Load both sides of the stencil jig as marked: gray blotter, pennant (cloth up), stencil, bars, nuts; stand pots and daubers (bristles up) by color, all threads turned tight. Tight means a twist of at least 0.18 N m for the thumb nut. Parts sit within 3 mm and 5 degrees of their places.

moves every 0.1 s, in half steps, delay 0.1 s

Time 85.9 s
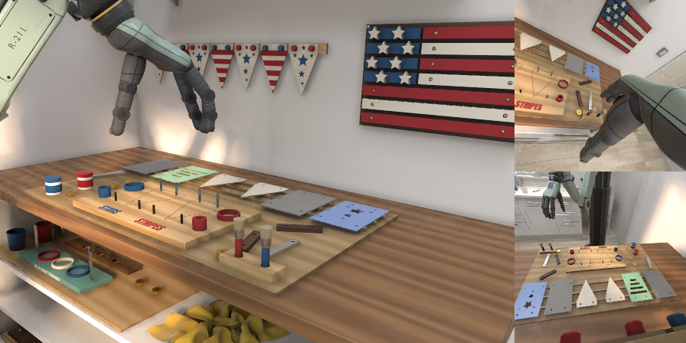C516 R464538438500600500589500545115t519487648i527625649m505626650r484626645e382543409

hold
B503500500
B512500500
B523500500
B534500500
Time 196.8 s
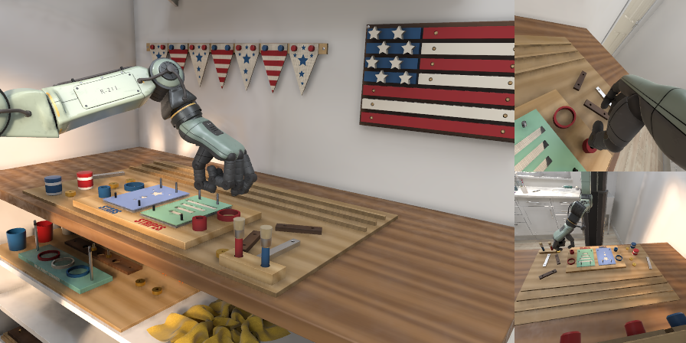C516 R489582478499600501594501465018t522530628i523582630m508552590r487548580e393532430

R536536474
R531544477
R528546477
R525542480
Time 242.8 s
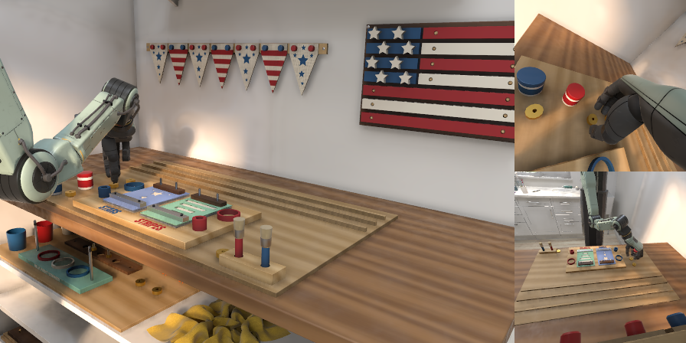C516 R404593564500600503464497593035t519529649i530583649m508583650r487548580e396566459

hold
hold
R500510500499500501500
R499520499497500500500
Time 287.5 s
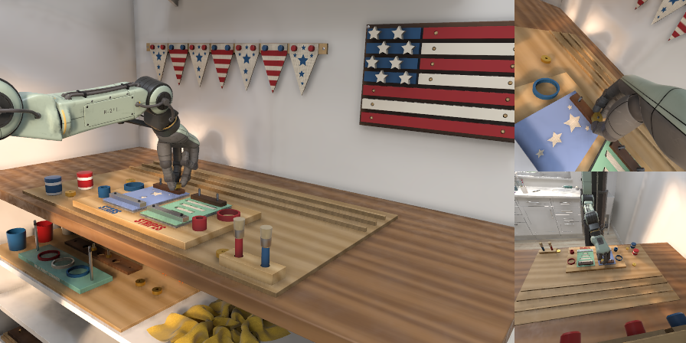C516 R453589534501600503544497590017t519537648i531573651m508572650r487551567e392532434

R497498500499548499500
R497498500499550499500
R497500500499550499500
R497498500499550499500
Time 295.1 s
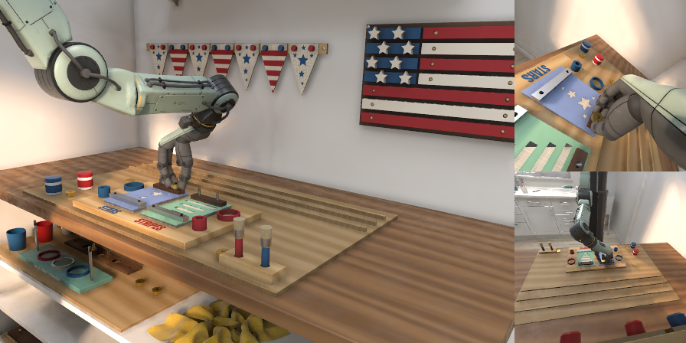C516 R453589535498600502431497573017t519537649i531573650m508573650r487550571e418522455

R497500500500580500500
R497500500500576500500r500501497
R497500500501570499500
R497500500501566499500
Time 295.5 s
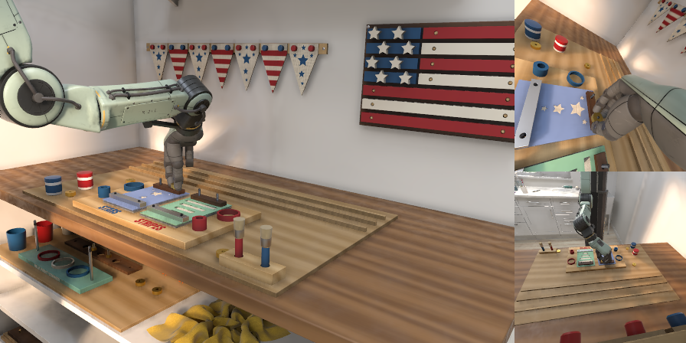C516 R453589534499600503482497598017t518537649i530573650m508573650r487551568e404529442

R497500500501562499500
R497500500500558500500
R497500500499556499500
R499500501499554499500
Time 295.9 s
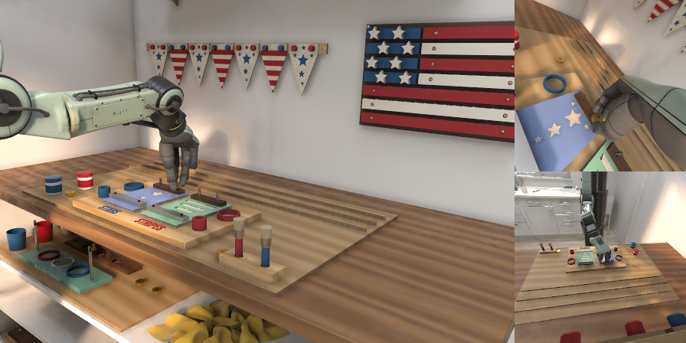C516 R453589534500600503527497596017t518537648i530573650m508573650r487551568e395532435

R497500503500550497500t505515496m500493497r499501500
R496500501500548497500
R499500501499550499500
R497500503499550499500
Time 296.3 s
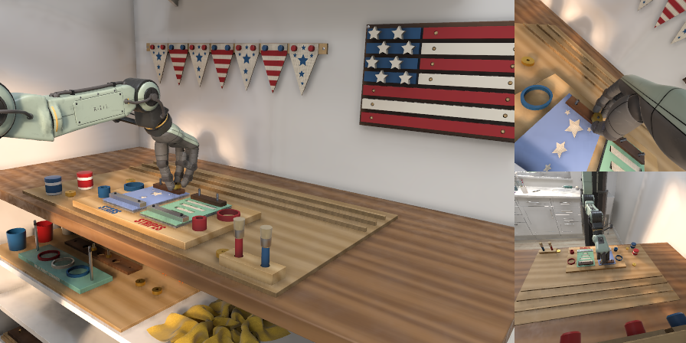C516 R453589534502600503562497579017t518537649i530573650m508573650r486552568e391533433

R497500503499550499500
R497500503500552500500
R497500503499554499500
R497500503497554500500
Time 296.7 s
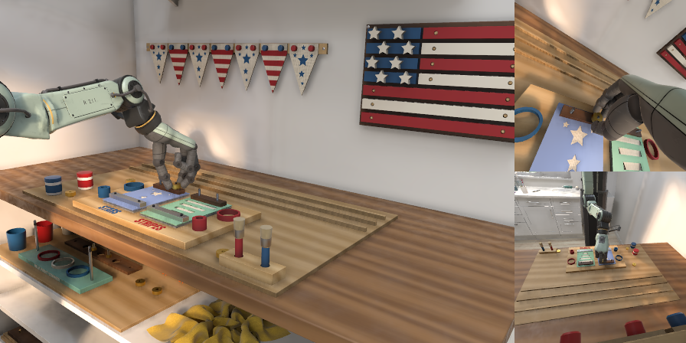C516 R453589534503600503587496549017t518537648i530573650m508573650r486552568e390532436

R499500504497558500500
R499500504497564500500
R499500504497568500500
R499500504497572500500
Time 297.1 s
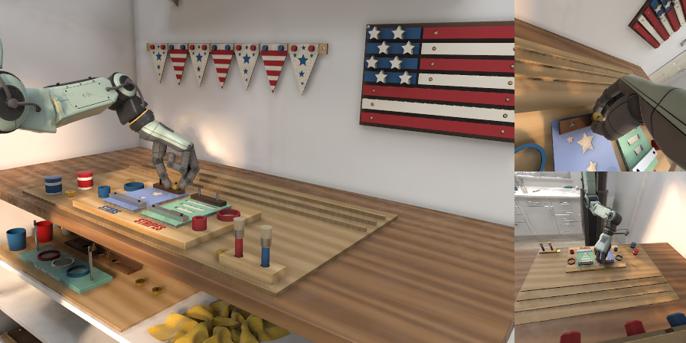C516 R453589535503600501600497503017t518537648i530573650m508573650r486552568e392530447

R499500504497578500500
R499500504497582500500
R500498506497582500500
R500498506499580501500
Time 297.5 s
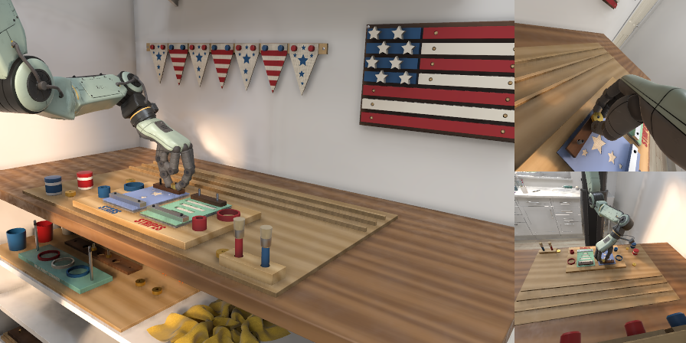C516 R453589535503600500584497446017t518537648i531573650m508573650r486552568e397522466

R500498503497576503500t506514496
R500498503497568503500
R501498504499560501500
R501498504499556501500
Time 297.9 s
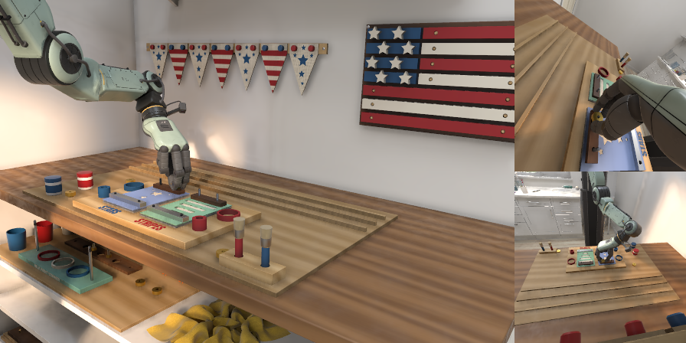C516 R453589535502600499545498411017t519538648i531574650m508574650r486552568e405511483

R500498503499548501500t502507499i499496499m500496499
R501498501499530501500t499500500i500499500m500499500
R501498501499514501500t500499500i500501500m500501500
hold
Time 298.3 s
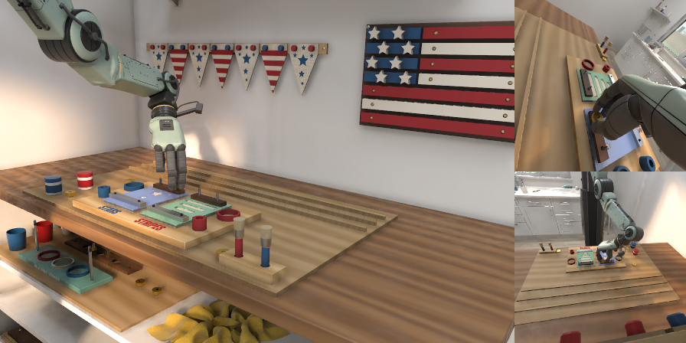C516 R453589535502600498522497402019t519536649i531575650m508575650r486552568e411502491

Rt501499500i500501500
Ri500501500m500501500
Rt500495500i500505500m500505500r500500501
Rt500496500i499506499m500505499r500498505
Ri500504499r501497508
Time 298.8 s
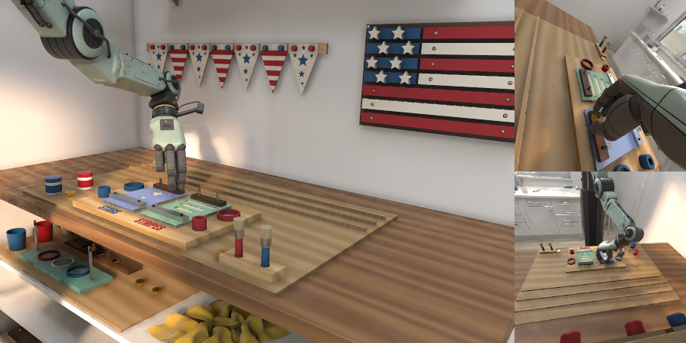C516 R453589535501600497522497402026t519533649i531579650m508579650r486552568e411501491

R500500500499496501500i500501500r501497508
R500500500499476501500i500499500m501500500r500499506
R499500499500454500500
R497500497500446500500r500500502
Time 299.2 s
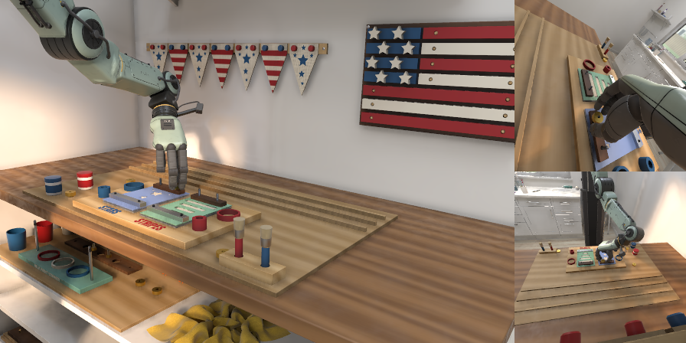C516 R453589535501600497534497406030t519532649i531581650m508581649r486548578e408507487

R497498497500442500500
R499500499500434500500
R500502497500426500500
R500500497501422499500
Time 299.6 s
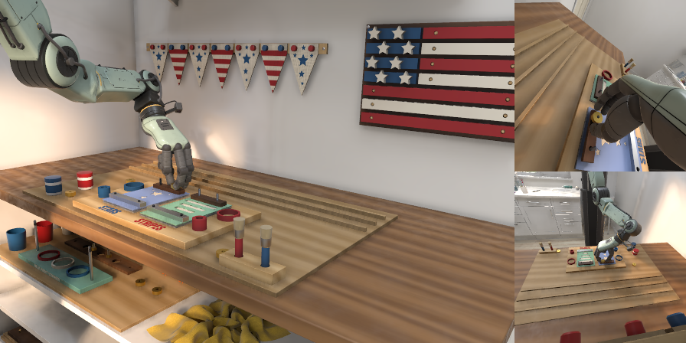C516 R452588535501600497573497432029t519532649i530580650m509581649r487548579e399520471

R500500497503418500500
R497500497503416500500
R500500497501420499500
R501502499501426499500
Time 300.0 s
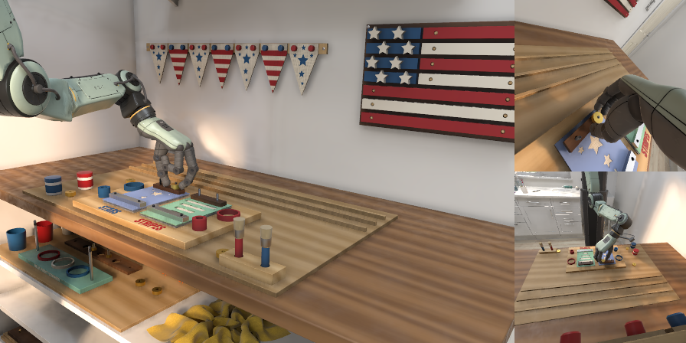C516 R452588535502600499599498487029t519532649i530580650m509581649r487548579e393529451

R500502500503428500500
R500502497503434500500
R500500497503440500500
R500500500503442500500
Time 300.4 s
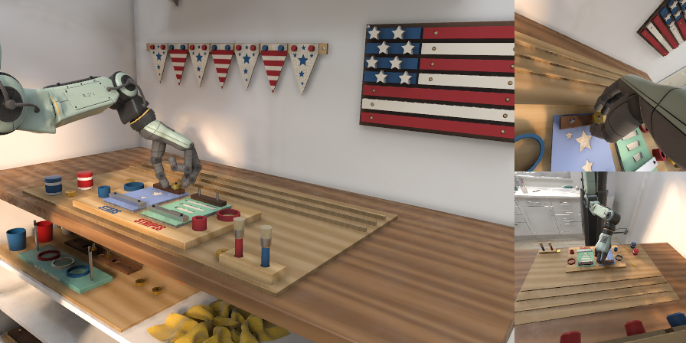C516 R452588535502600500593498538029t519532649i530580650m509581649r487548579e391532438

R501500499503444500500
R501500499501448501500
R503500500501450501500
R501500499503450500500
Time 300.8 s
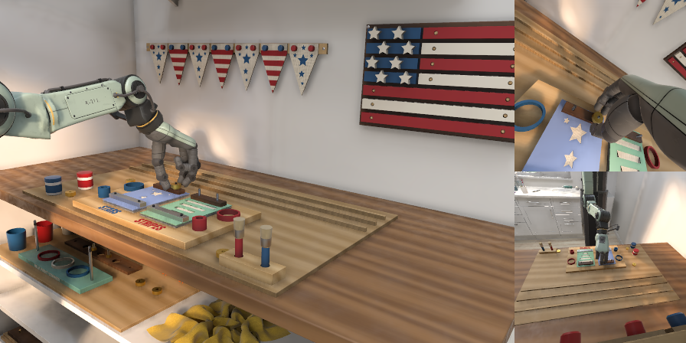C516 R452588535501600502569498572029t519532649i530580650m509581649r487548579e391532434

R501502499501450499500
R500500500500450500500
R500500500500448500500
R503500500501446501500
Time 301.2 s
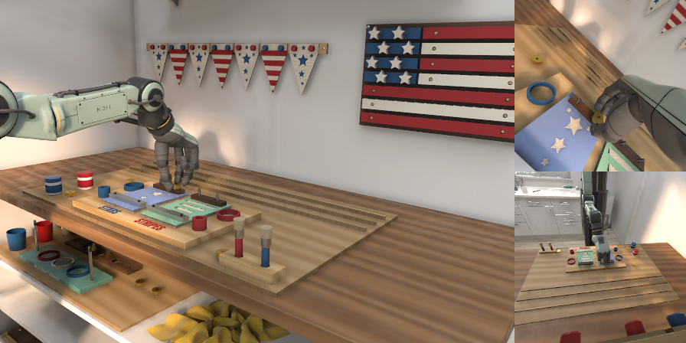C516 R452588534501600503537497593029t519532649i530580650m509581649r487548579e394532435

R503500500500446503500
R503500500500442500500
R501500499500438500500
R501500499500434500500
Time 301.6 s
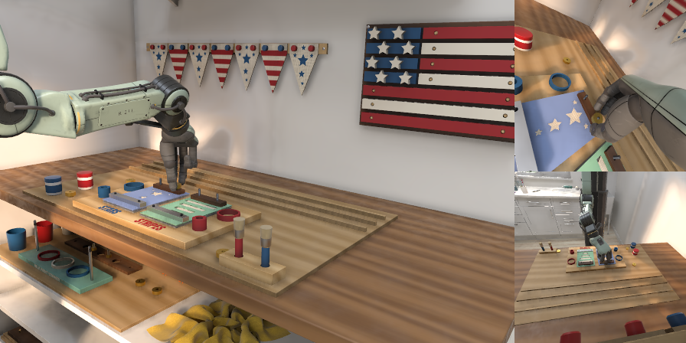C516 R453588534500600503494497600029t519532649i530580650m509581649r487548579e402530441

R501500501499430501500
R501500501499424501500
R503498500499418501500
R503500500499420501500
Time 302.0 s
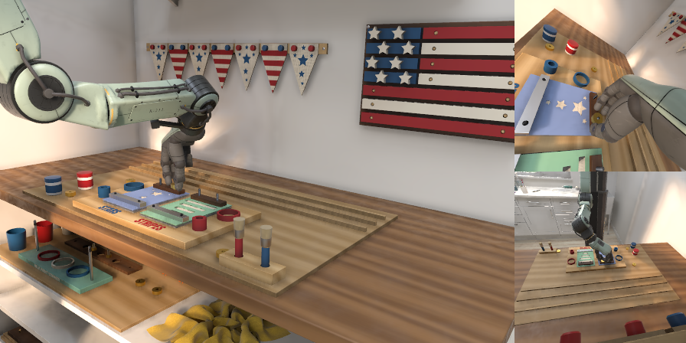C516 R453588535498600503443497582029t519532649i530580650m509581649r487548579e416523453

R501500501499424501500
R500500500499428501500t500502500i500499500m500499500
R500498500499438499500t500505500i500496500m500496500
R500498500499448499500m500496500
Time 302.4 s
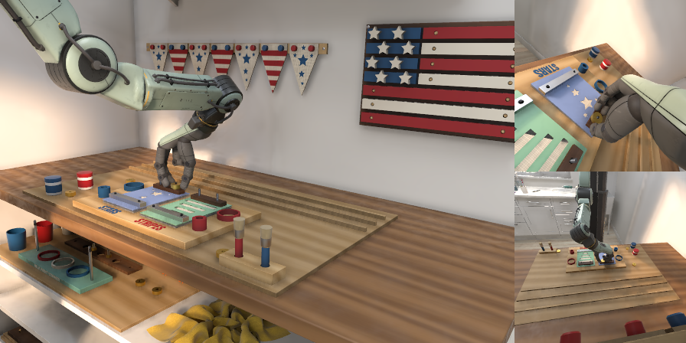C516 R453589535496600502408496539028t519533649i530580650m509580650r487548579e428511468

R500500500499454499500t500504500i500496500m500495500
R499500501500454500500t500499500i500496500m500495500
R499500501499462501500i500496500m500495500
Rt500501500i500499500m499500500
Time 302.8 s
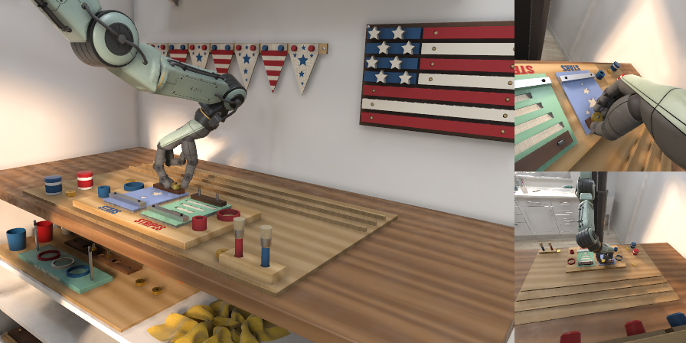C516 R453589535496600501400496504021t520535649i531575650m509574650r487548579e434499480

R501500499499504499500t500508498i500498499m499499499
R501500499499528499500t501513497i499495498m499497498r500500497
R500500497500544500500t501509498i499496499m500498499r500500496
R499498499500548500500t502509498i499495499m500497499
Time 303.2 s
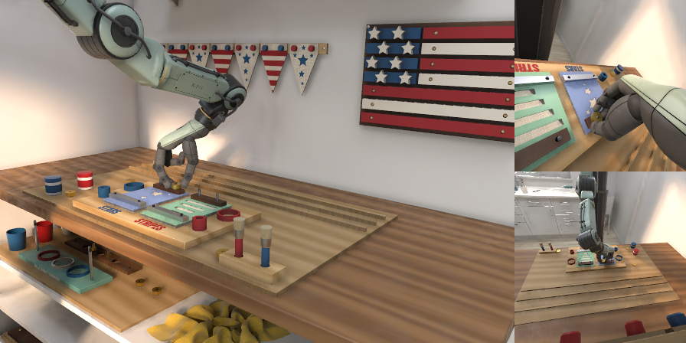C516 R453589535497600500401497513018t518537648i531575650m508573649r487548577e431506474

R499498499500548500500t503510497i499494498m500496498r500500497
R499500499500556500500t504512497m500495498r500500497
R499500499500568500500t504514497i499493498m500494498r500500497
R497498497501574499500t505514496r500501497
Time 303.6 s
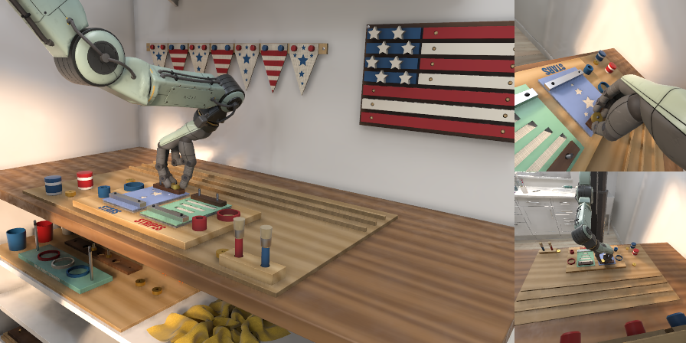C516 R453589535497600501414497551017t517537648i531574650m508573649r487548573e423517461

R497498497501578499500r500501497
R496500499500582500500r500501497
R496500499500580500500
R496500499501574499500t506514496r500501498
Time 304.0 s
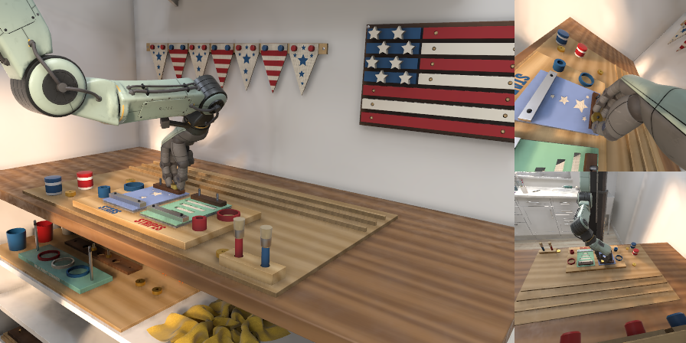C516 R453589534498600502458498591017t517537648i531574650m508573649r487550569e409527447

R497500500501570499500
R497500500501566499500
R497500500501562499500t509514496r500502499
R497500500500558500500
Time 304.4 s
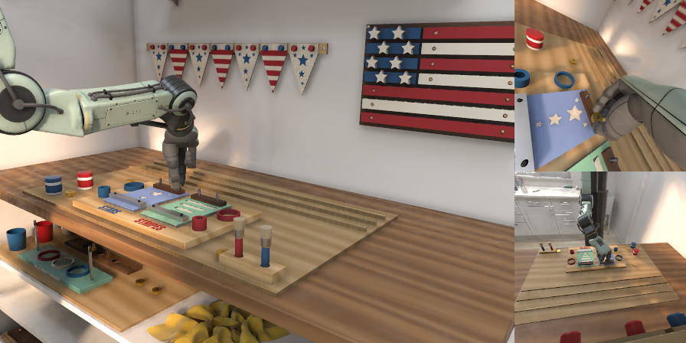C516 R453589534499600503508497600017t516537648i531573650m508574649r487550568e397531437

R496500501500550500500t506509498i499496499m500495498r500501500
R496500501500534497500t502502500i500499500m500499500r500499501
R499498501500520497500t499500500i500501500m500500499r500498501
R499500501t499499500m500500499
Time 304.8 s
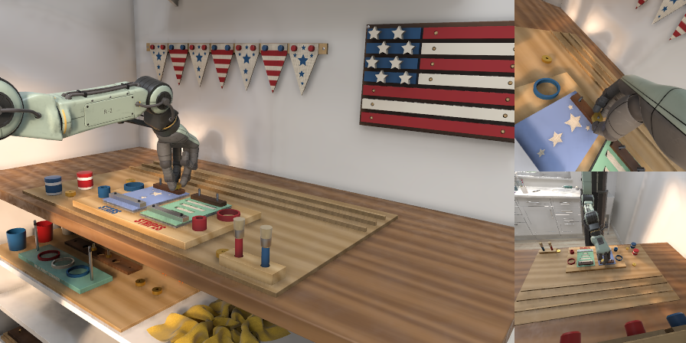C516 R453588534501600503538497593019t517536648i531573650m508575650r487551568e393532434

Ri500502500
Rt500499500m500501500
Rt500496500i500504500m500503500
Rm500504500
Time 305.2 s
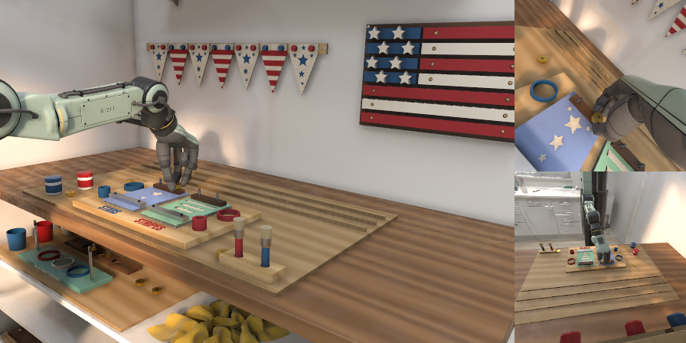C516 R453589535501600503540497592022t516535648i531575650m508576650r486550568e393532434

Rt503500500i499500500m500501500r500499502
R501500499t504506500i500496500m500496500r500498512
R501502496i500496500
R500504497t501505500i500496500m500496500r500500507
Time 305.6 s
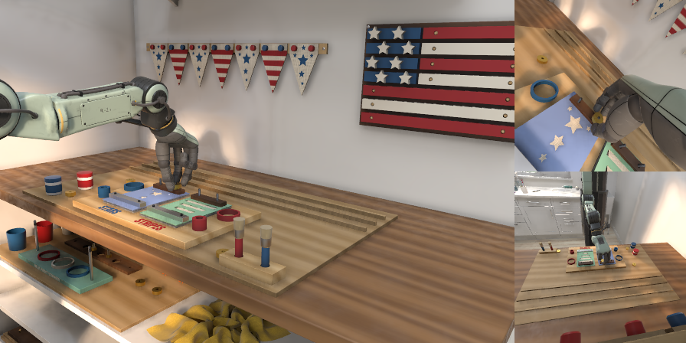C516 R453589534501600503540497592021t519536648i531575650m508576650r487548576e393532434

Rt501500500i499500500m500499500
Rt501510497i499495498m500495498r500500498
Rt502521493i498490496m499490495r500500496
Rt503526491i498487496m499488495
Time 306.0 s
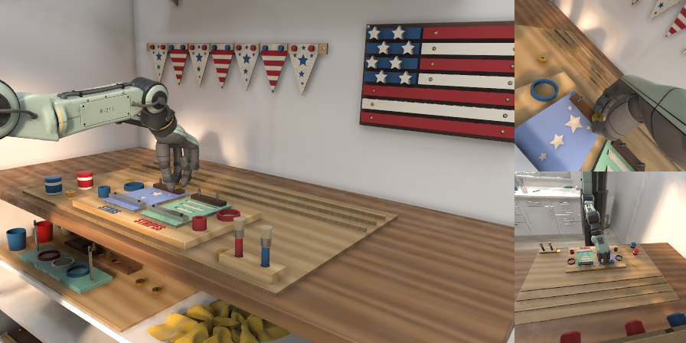C516 R453589534501600503540497592017t519538648i531574649m508575649r487548577e393532434

Rr500500496
R501500499500510500500i498487496m500488495r500500497
R500500500500526500500r500500497
R500500500500536500500r500501497
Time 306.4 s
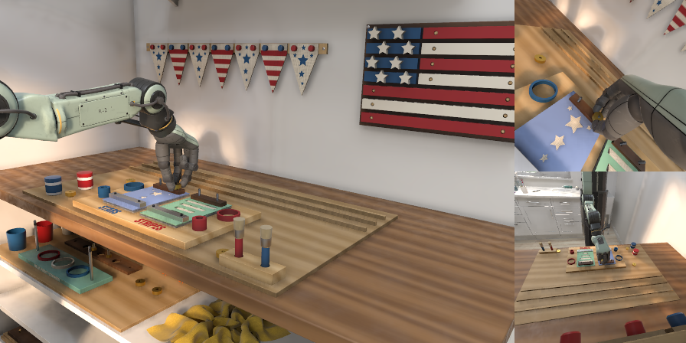C516 R452589534501600503548497588015t518539648i531573650m508574649r487548573e392532433

R500500500500538500500
R501500499499538499500r500501497
R501500499499540499500
R501500499500542500500t508524492r500501498
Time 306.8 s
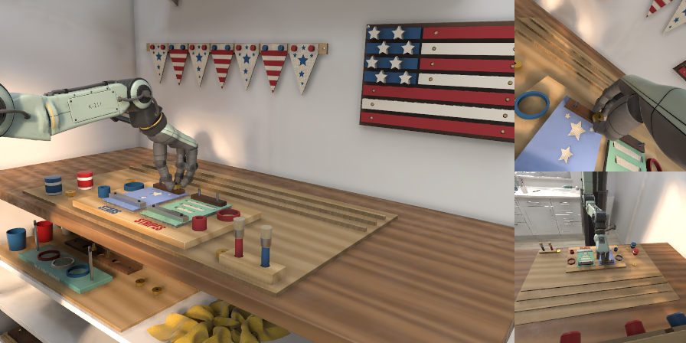C516 R452589534502600502571497570015t515540648i531572649m508575649r487550569e390533434

R503500497500542500500
R503500497499544499500t510524491r500502498
R503500497499546499500
R501500499500536500500
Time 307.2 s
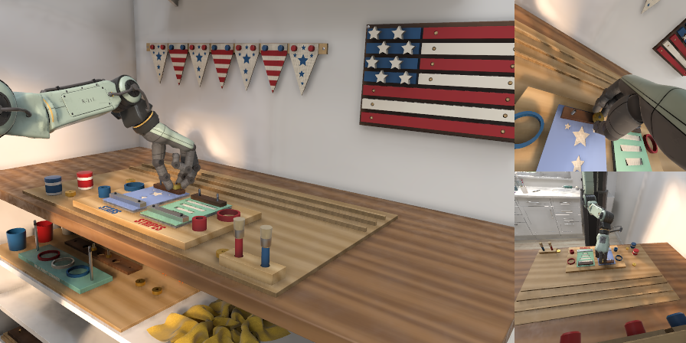C516 R452589535503600502590496544015t514540647i531572649m508575649r487552567e390532437

hold
Rt513524492m499486494
hold
hold
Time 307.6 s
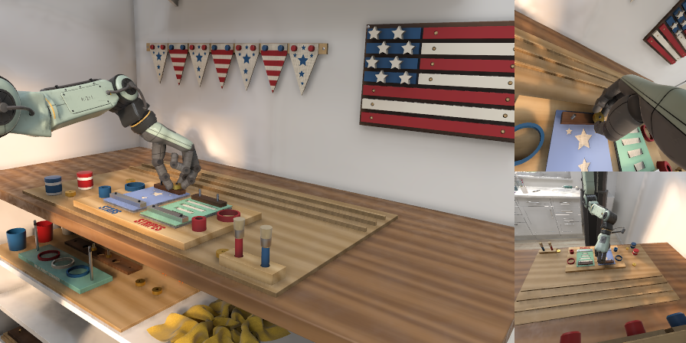C516 R453589534503600502592496538015t513540647i531571649m508576649r487552567e391532438

Rt507513497i499495498m499492497
R500498500t499500500i500501500m500499500
Rt500499500m500501500
hold
R499498499499502501500t502500500i500501500m500501500
Rt502499500i500501500
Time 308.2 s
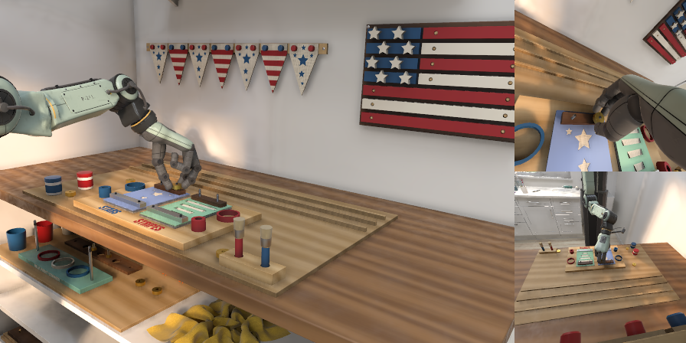C516 R452589534503600501593497538019t512537648i532573649m508578650r487552567e391532439

Rt502495500i500505500m500504500r500500501
Rt504493500i499508500m500505499r500498505
Rt505495501i499508501r500499506
R501500499501490499500t504498501i499503500m500501500r500499506
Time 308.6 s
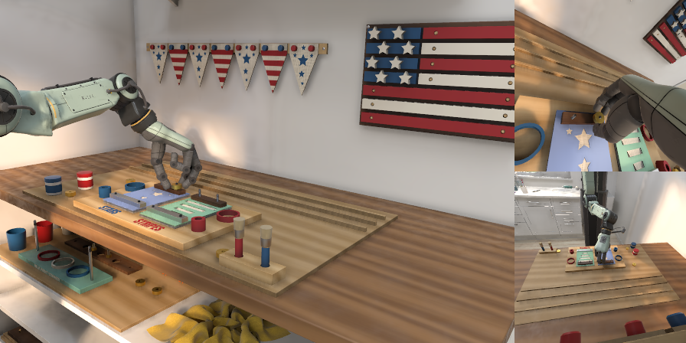C516 R452589534502600501593497537030t515532648i531580650m508583649r487551570e391532439

R504500499501468499500m500498501r500499506
R504498496500452500500t501500500i500499500r500498505
R504498493500460500500t501504500i500497500m500498500r500499505
R503502497501482499500t501505500i500496500m500496499
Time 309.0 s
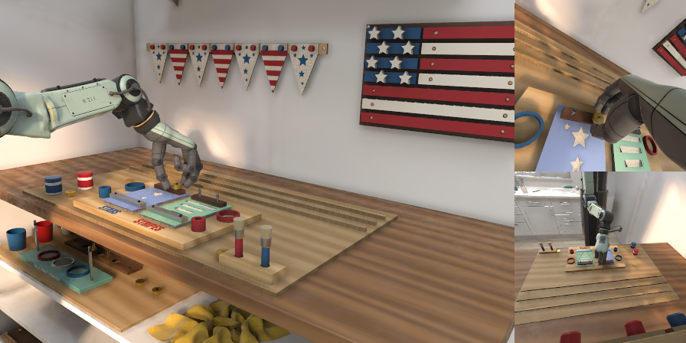C516 R453589534502600501581497559031t518531648i531581650m508581650r487549578e390532434

R500504500i500496500m500494500r500500501
R499504501500500500500t501504500i500496500
Rt500503500i500496500m500495500
Rt500499500i500496500m500495500
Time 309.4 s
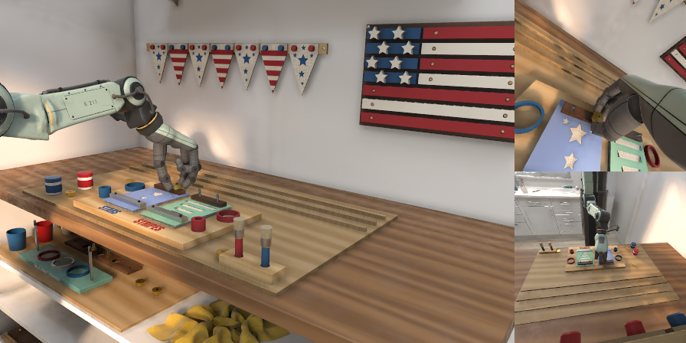C516 R453589534503600502578496563021t519536649i531576650m508576650r487549580e390532434

Rt501501500i500500499m500499500
Rt501511497i499496498m500496497r500500498
R499500499500510500500t502522493i499491497m499491495r500500496
R500500500500528500500t503528490i498487496m499488494
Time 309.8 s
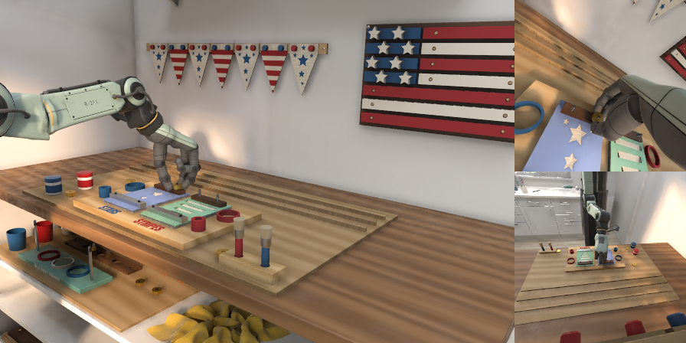C516 R453589534503600502579497562018t519537648i531575649m508574649r487549578e390532434

R501498501500540500500t504525491r500500497
R501498501500546500500t505525491r500500497
R500498500500550500500r500500497
R501498499500552500500t509526491m499488495r500501497
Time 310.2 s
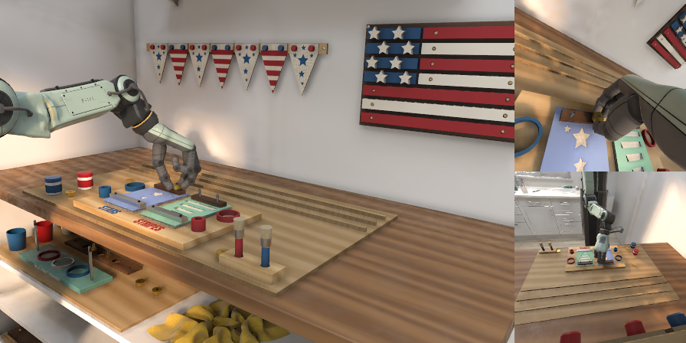C516 R453589534503600502594497535016t514539648i531573649m508574649r487549574e391532440

R501498499500556500500m499487495r500501497
R500498500500558500500
R500498503499546499500t512525491m500490496r500501497
R501498501497522500500
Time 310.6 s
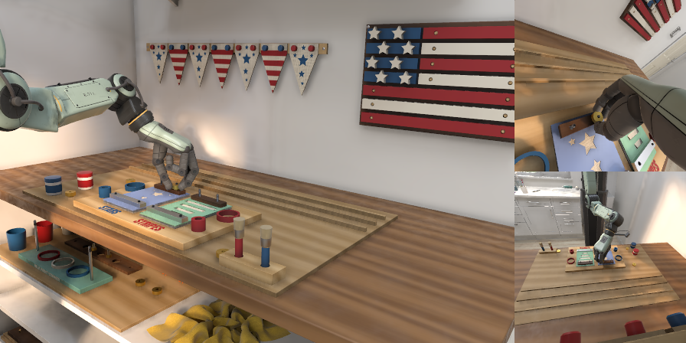C516 R453589534504600501600496495014t512539647i531573649m507572649r487550570e393529450

R501498501499506501500t515525491r500501498
hold
Rt517525491i497489496r500501499
Rt509513497i498494498m500495498
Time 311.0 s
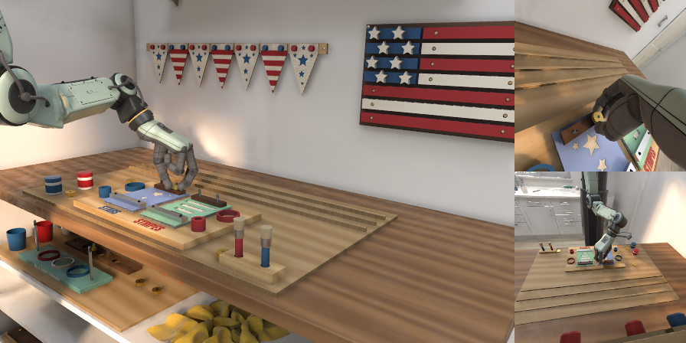C516 R453589534504600500599496490014t512539647i531573649m507572649r487551568e393529451

R501496501t499500500i500499500m500499500r500500501
Ri500501500m500501500r500499501
Rt500500499
Rt501500500i500501500
Rt501500500i500501500m500501500
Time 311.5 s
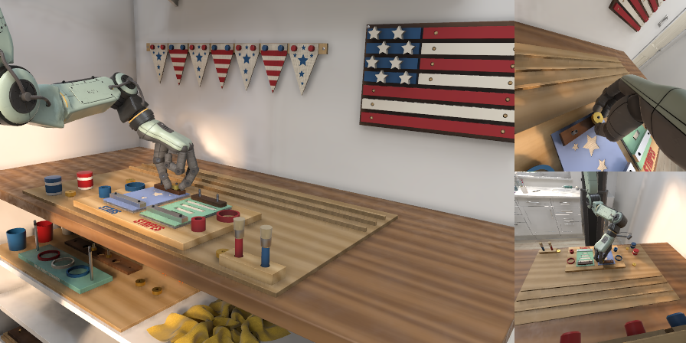C516 R453589534504600500599496490019t511536647i532574649m508574649r487551569e393529451

Rt502496500i500505500m500505500
Rt506493500i500510500m500509500r500498505
Rt507493501i499508501r500499506
Rt505497501i499503500m500504500r500499507
R499498499i499499500r500499506
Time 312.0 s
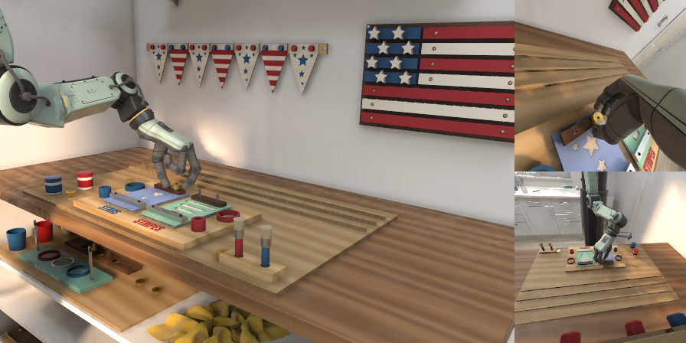C516 R453589534504600500599496490035t517529648i531584650m508583650r487549574e393529451

R492476506500494500500t501501500i500499500m501500500
R483452517500486500500t501500500r500500503
R463458539500468500500
R442482560500450500500
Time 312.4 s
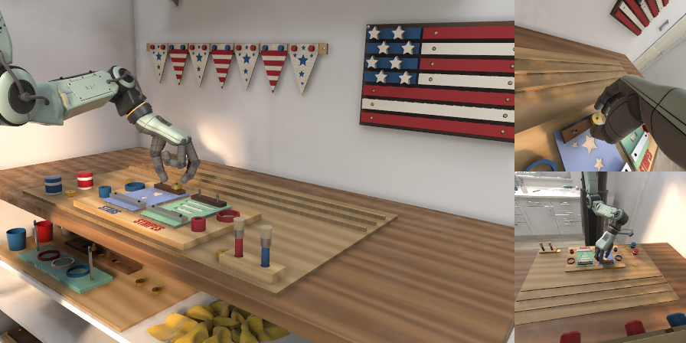C516 R450582537504600500600496498034t519530648i531583650m508583649r487548579e392529450

R431498572500442500500
R428500575500440500500
R429500573500440500500
R429500573501440501500
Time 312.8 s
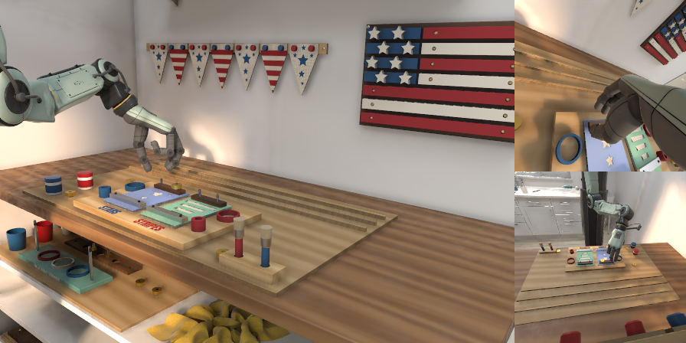C516 R435581552504600501591496540034t519530648i531583650m509583649r487549580e390529451

R429500573501438501500
R429502573501440501500
R433516569501444501500
R442532560501450501500
